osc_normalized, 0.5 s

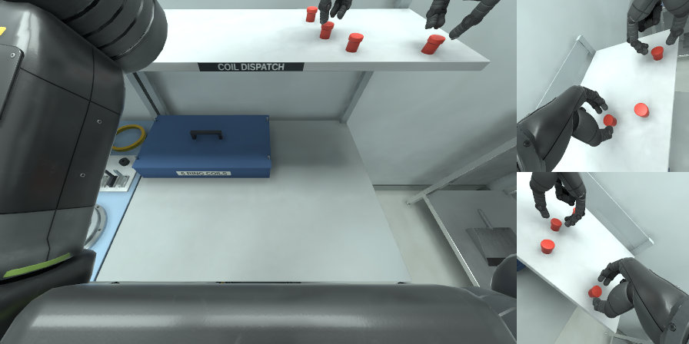R 467 -337 464, 0 0 -100, 99 14 0, 33, tips 15 24 124, 24 73 125, 6 72 125, -10 40 66, -21 39 59. L 541 -149 463, 0 0 -100, -71 71 0, 33, tips 15 -24 124, 23 -71 125, 6 -72 125, -10 -40 66, -21 -39 59. Base. Head 0 54. Camera 83 -3 575, 55 0 -83, 0 -100 0

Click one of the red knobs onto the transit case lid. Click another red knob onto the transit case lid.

[0.002, 0.000, -0.079, 0.000, 0.000, 0.000, 0.26, 0.000, -0.028, 0.007, 0.001, 0.004, 0.006, 0.000, 0.010, 0.006, 0.000, 0.000, 0.000, 0.000, 0.003, 0.007, -0.001, -0.001, -0.080, 0.000, 0.000, 0.000, 0.25, -0.002, 0.019, 0.004, 0.002, -0.008, 0.005, 0.000, -0.010, 0.005, 0.000, 0.000, 0.000, 0.000, 0.000, 0.000, 0.000, 0.000, 0.000, 0.000, 0.000]
